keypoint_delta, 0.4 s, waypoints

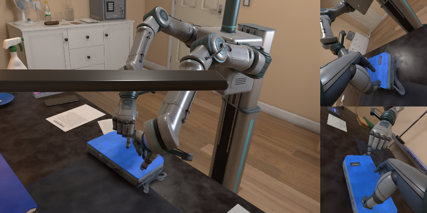R -72 500 754, 1 100 -6, -5 -6 -100, 50, tips 15 0 122, 16 94 121, 7 36 87, -9 31 78, -19 32 71. L -16 495 628, -31 94 11, -6 10 -99, 11, tips 15 -26 122, 15 -69 123, 6 -36 87, -9 -31 78, -19 -32 71. Camera 1328, 3 44 90, 100 -6 0

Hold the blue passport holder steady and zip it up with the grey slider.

R474501483501497518496505509t500500500i500501500r500500499l501500500 L533502504480491503490498493t500500500i500500500m500499500r500500500l500500500
